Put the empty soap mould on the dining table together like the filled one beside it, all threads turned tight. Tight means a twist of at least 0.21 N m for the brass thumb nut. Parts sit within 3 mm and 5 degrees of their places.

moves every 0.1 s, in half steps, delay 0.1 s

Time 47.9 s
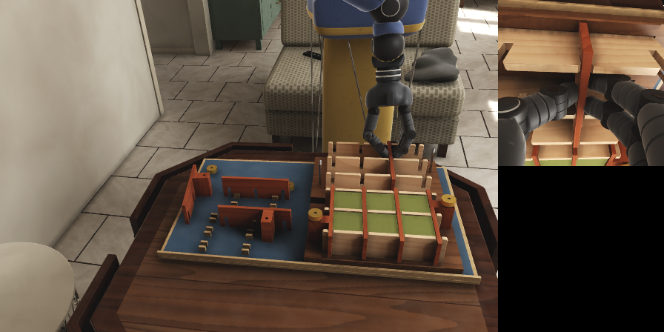C534 R577662491501593464599493486002t500488676i515512677m485512678e490520547

R503496501t500499500i500501500m500501500
R503496501t500498500i500503500m500503500
Rt500497500i500504500m500504500
Rt500495500i500505500m500505500
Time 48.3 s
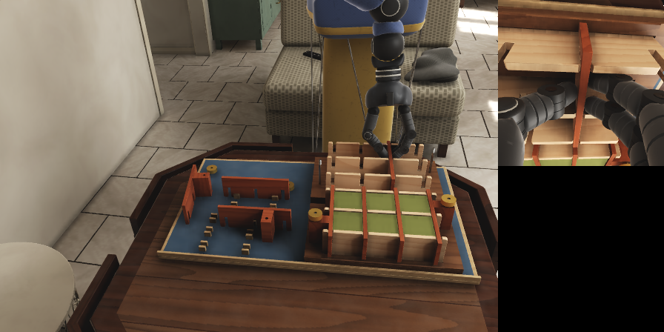C534 R577662491501593464599493486007t500485676i515515678m485515678e491519547

Ri500503500
Rt500497500i500502500m500502500
hold
hold
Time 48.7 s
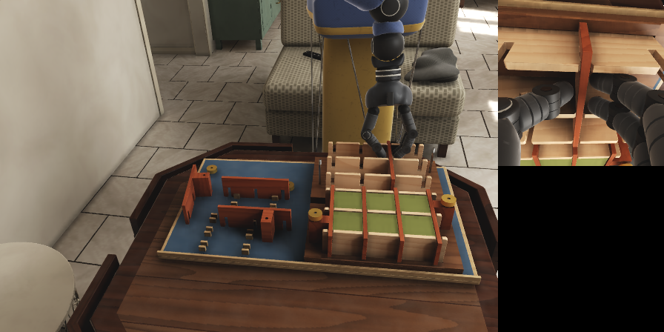C534 R577661491501593464599493486016t500480676i515518678m485519678e491519547

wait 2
R503494501
R501480502
R496460501t500496500i500505500m500504500
R485434500500492506500t500494500i500506500m500506500e486456521
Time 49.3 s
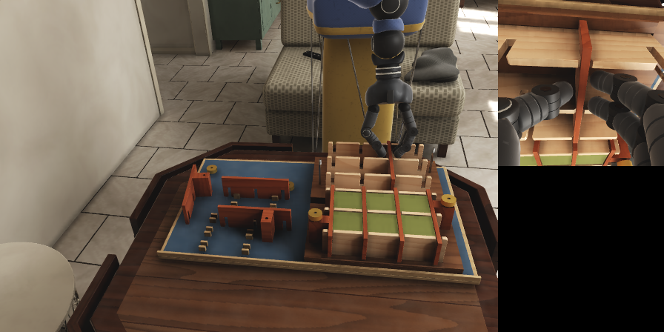C534 R577659491501593464599493486017t500480676i515519678m485519678e490518547

R468418497500480513500e478438532
R439426494501470516500e464440540
R414448491503464522500e439474540
R400476487506458525500e428512531
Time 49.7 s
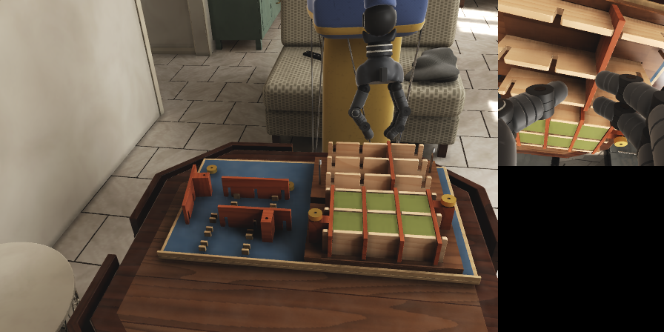C534 R569645490499593463600501499027t500474676i515524678m485524678e485506554

R393498485509456529500e426530525
R393510485511454528500e443536518
R395512487515452529500e447538517
R395512487520450529500e458534513
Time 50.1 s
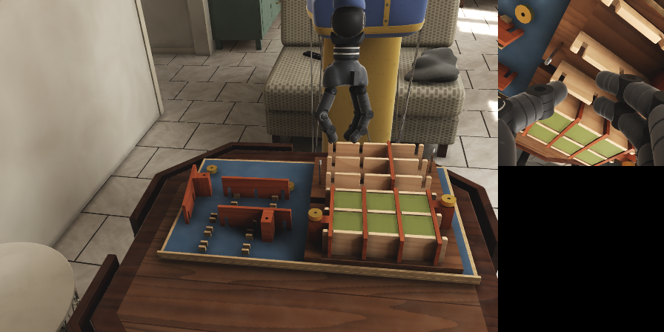C534 R543644487492595469591520536028t500474676i515524678m485525678e470509561

R393514485522450531500e473522508
R395514485525450528500e479534500
R399512485529452525500e490528495
R397514486532454523500
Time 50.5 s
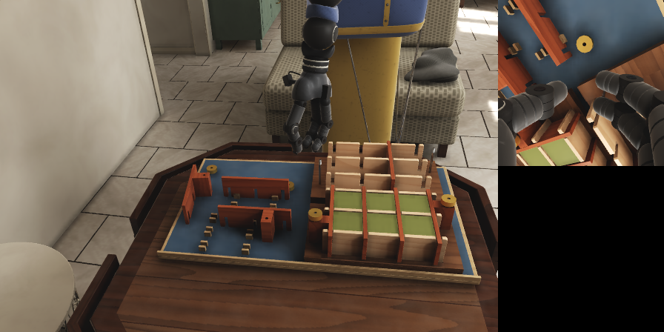C534 R523647484484596479570526567028t500474676i515524678m485525678e463515563

R399512485534456521500
R399514485537456518500
R399516485536458516500e541508470
R407518485533466513500e544516467
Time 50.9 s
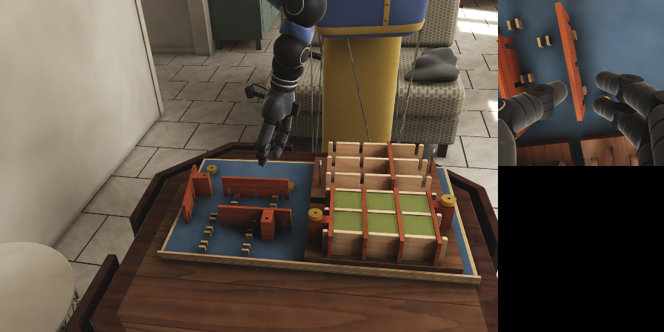C534 R497652481474597500536510593028t500474676i515524678m485525678e465517561

R422516486528474510500e544520467
R448516493517482507500
R474512498508490504500
hold
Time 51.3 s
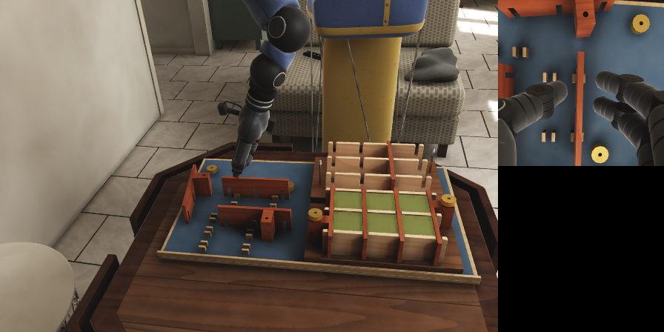C534 R482656479468594512519494598028t500474676i515524678m485525678e472519556

R501500502
hold
hold
R503496501
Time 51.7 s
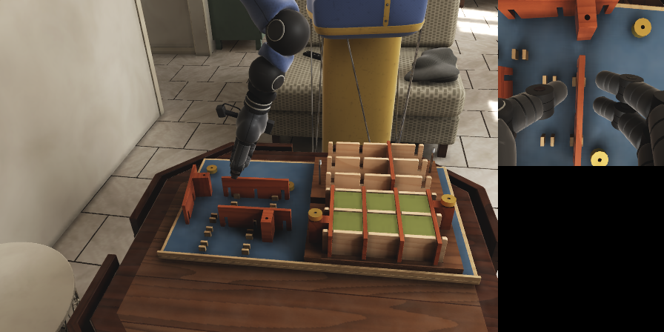C534 R482657479468594512519494598028t500474676i515524678m485525678e472520555

hold
R503502503
R506514505
R506526505501502502500t500501500m500499500
R506534505t500506498i500495498m500495498
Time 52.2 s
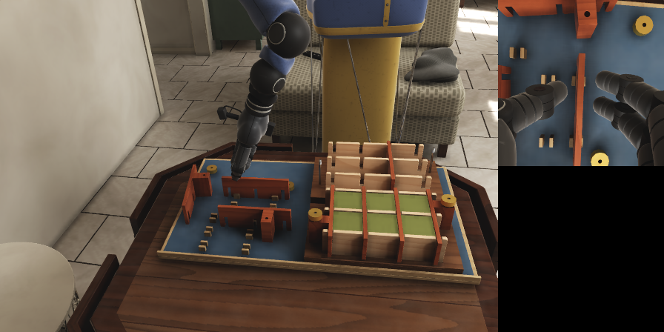C534 R482659479467594512519494598028t500474676i515524678m485525678e472521555

R505534503t500503500i500497500m500496500
R503526503t500504500i500496500m500496500
R503514503m500497501
R503506501t500504500i500496500m500496500
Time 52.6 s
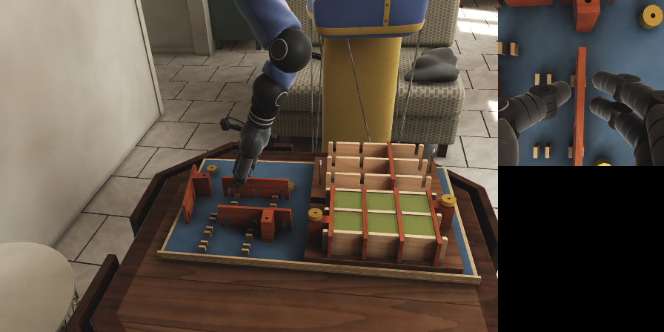C534 R482666480467593513520494598020t500478676i515521678m485520678e473526553

Rt500504500i500496500m500495500
R503498501i500496501m500495500
Rt500504500i500496500m500495500
Ri500495500m500495500
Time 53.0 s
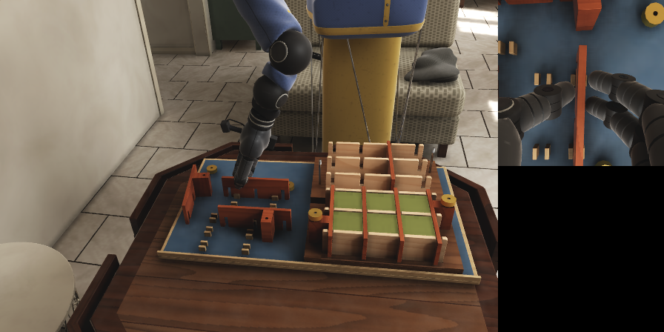C534 R483667479467594513519494598011t500483676i515517678m485515678e474527553

Rt500504501i500495500m500495500
Rt500499500i500495500m500499500
Ri500498500
Rt500509496i500494497m500492497
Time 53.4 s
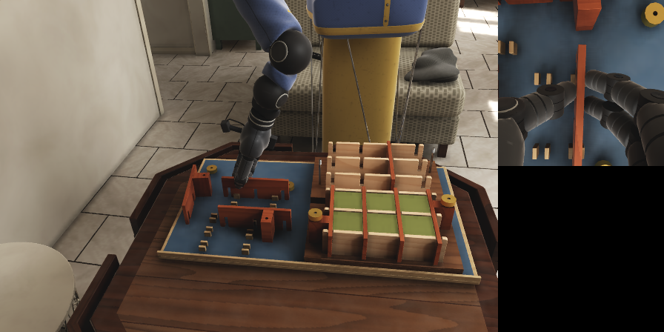C534 R483667479467594513519494598006t500484677i515512678m485512679e473527553

Rt500520492i500488495m500485494
Rt500525488i500484492m500481491
Rt500523489
R503488501i500483492
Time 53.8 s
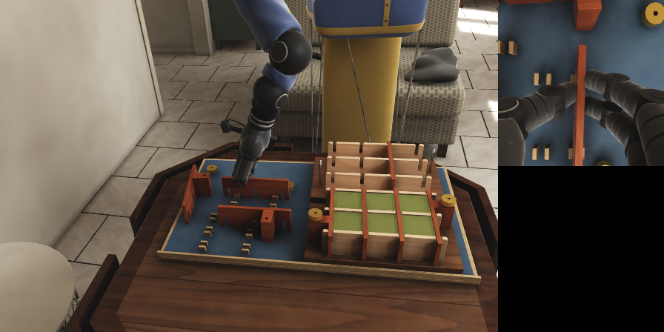C534 R483667479467594513519494598002t500487676i515511678m485511678e473527553

R503474501
R505450503500498500500
R511422503501496497500e504456511
R528408502501486496500
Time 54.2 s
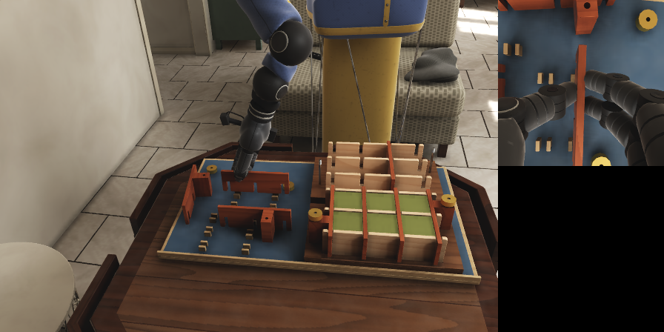C534 R483660479467594512518494598002t500487676i515511678m485511678e473523554

R551404501502466493500
R571418501501450491500
R590438499501442489500
R601460500501438489500
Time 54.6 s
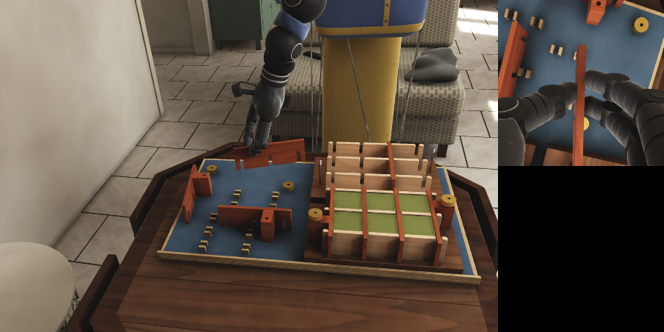C534 R495642479470595504490493599002t500487676i515511678m485511678e473509559

R607480500500436492500e507488502
R607490500498436494500e501508496
R606494503497434497500
R606494503497434497500
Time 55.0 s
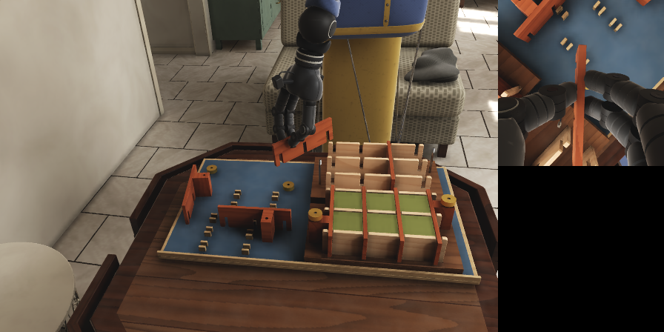C534 R514638478475597492451494587002t500487676i515511678m485511678e475504560

R607494502496436499500e508518487
R609496500492436502500e512522484
R609500500491438505500
R605504501494446506500
